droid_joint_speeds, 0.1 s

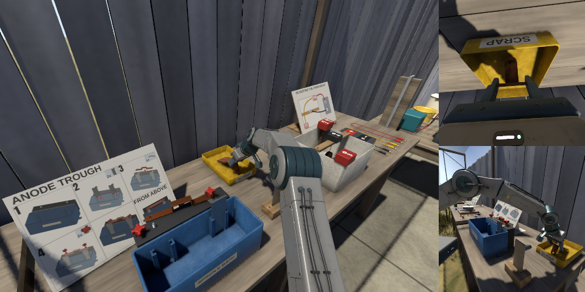R joints -1 54 7 61 20 40 133, 814 129 65, 41 34 -84, -63 78 0, 56. Torso joints 432. Base. Camera 13 156 657, 84 6 -53, 7 -100 0

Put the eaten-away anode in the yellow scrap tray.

[-0.01, 0.06, 0.00, -0.03, 0.01, -0.02, -0.02, 0.59, 0.000, 0.000, 0.000, 0.00]
